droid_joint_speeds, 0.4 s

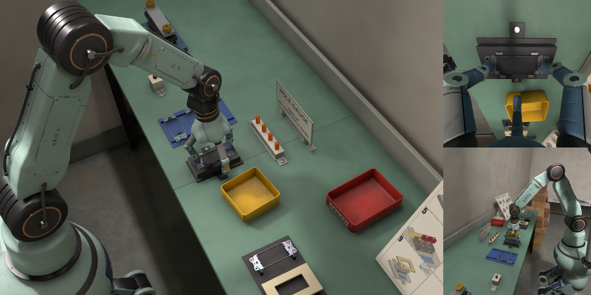R joints -11 18 116 -13 38 53, 406 57 896, 1 -11 -99, 86 -51 7, 84, tips 0 -52 147, 44 26 147, -41 24 147. Torso joints 241. Base. Camera 108 -754 1940, 24 61 -76, 89 -45 -8

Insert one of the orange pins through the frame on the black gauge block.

[0.00, -0.02, 0.00, 0.01, 0.02, -0.01, 0.38, 0.000, 0.003, 0.000, 0.000, 0.000, 0.000, -0.006, 0.004, 0.000, 0.000, 0.000, 0.000, 0.000]
